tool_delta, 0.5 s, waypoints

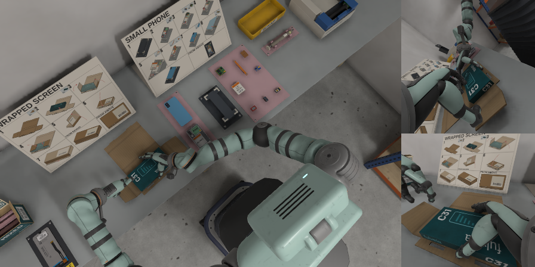R -204 1185 166, -52 71 -48, -66 3 75, 81, tips 1 -3 103, 20 105 96, 5 90 104. L -290 1144 96, 15 98 15, -71 21 -67, 37, tips 13 -6 95, 12 -74 97, 5 -37 62. Base. Camera 1984, 0 97 26, 100 0 0

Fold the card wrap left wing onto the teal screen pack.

R496500507499500500492t498514501i500500500m498486501 L486523520522500500522t500516509i501486506m500500500 B500500500
